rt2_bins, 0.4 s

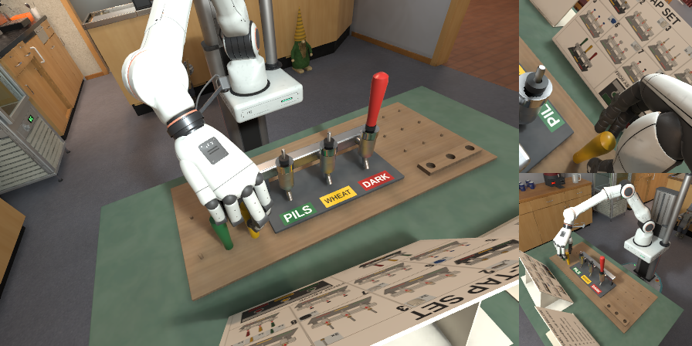R 697 -228 109, 0 0 -100, 94 35 0, 38, tips 21 37 177, 33 96 178, 9 96 178, -14 57 93, -31 56 85. Base. Camera 1019 -262 518, -69 16 -70, 36 92 -14

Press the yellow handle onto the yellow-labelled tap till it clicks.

0 128 128 128 128 128 128 206 129 132 128 128 122 128 128 124 129 128 128 128 128 128 128 128 128 128
